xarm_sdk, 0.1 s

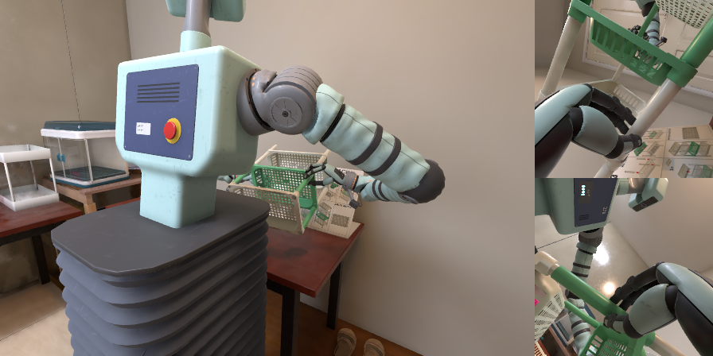R 398 -134 906, -13 92 -38, -29 33 90, 12, tips 14 23 105, 21 47 106, 6 48 105. L 553 127 807, 46 -71 -53, 20 67 -72, 10, tips 13 -27 104, 21 -50 105, 5 -49 105. Base. Camera -375 -476 1109, 81 53 -24, 55 -83 2
right.set_servo_cartesian([397.9, -134.0, 906.3, 112.9, 13.0, -166.5])
right.set_gripper_position(125)
right.move_thumb(14.3, 23.4, 104.6)
right.move_index(21.2, 47.3, 105.8)
right.move_middle(5.6, 48.4, 105.5)
left.set_servo_cartesian([552.9, 127.3, 806.8, -126.5, 26.7, -165.3])
left.set_gripper_position(107)
left.move_thumb(13.3, -26.7, 104.3)
left.move_index(20.9, -49.9, 105.4)
left.move_middle(5.4, -48.9, 105.0)
base.move(0.0, 0.0, 0.0)

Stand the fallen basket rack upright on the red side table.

right.set_servo_cartesian([408.0, -132.8, 916.9, 110.9, 4.1, -167.0])
right.set_gripper_position(0)
right.move_thumb(16.7, 44.1, 97.6)
right.move_index(17.9, 35.6, 101.0)
right.move_middle(5.5, 42.5, 103.4)
left.set_servo_cartesian([545.9, 126.8, 793.2, -128.7, 17.9, -166.4])
left.set_gripper_position(0)
left.move_thumb(14.3, -41.1, 99.3)
left.move_index(18.8, -42.1, 102.5)
left.move_middle(4.9, -42.4, 102.0)
